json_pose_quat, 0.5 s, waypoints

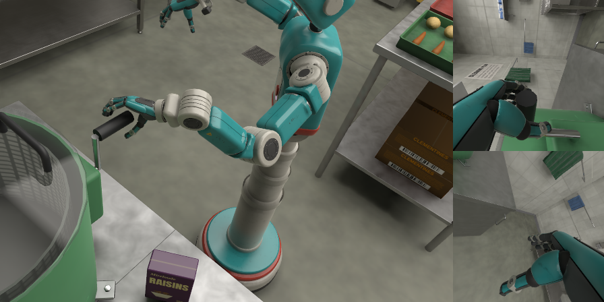R 386 32 1159, 0 0 -100, 100 0 0, 63, tips 10 -8 81, 14 69 82, 3 70 83, -8 70 80, -19 69 68. L 452 380 1130, 61 28 -74, -75 52 -42, 46, tips 10 -3 82, 14 -59 82, 3 -58 83, -8 -59 80, -19 -60 72. Camera 309 947 1698, -9 -69 -72, -98 -5 18
{"right": {"position": [0.386, 0.032, 1.159], "rotation": [0.000, 0.707, 0.707, -0.002], "gripper": 0.063, "thumb": [0.010, -0.008, 0.081], "index": [0.014, 0.069, 0.082], "middle": [0.003, 0.070, 0.083], "ring": [-0.008, 0.070, 0.080], "little": [-0.019, 0.069, 0.068]}, "left": {"position": [0.452, 0.380, 1.130], "rotation": [0.356, -0.490, 0.794, -0.046], "gripper": 0.046, "thumb": [0.010, -0.003, 0.082], "index": [0.014, -0.059, 0.082], "middle": [0.003, -0.058, 0.083], "ring": [-0.008, -0.059, 0.080], "little": [-0.019, -0.060, 0.072]}}

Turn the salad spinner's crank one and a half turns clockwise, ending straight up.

{"left": {"position": [0.393, 0.334, 1.178], "rotation": [0.418, -0.467, 0.779, -0.020], "little": [-0.018, -0.059, 0.072]}}
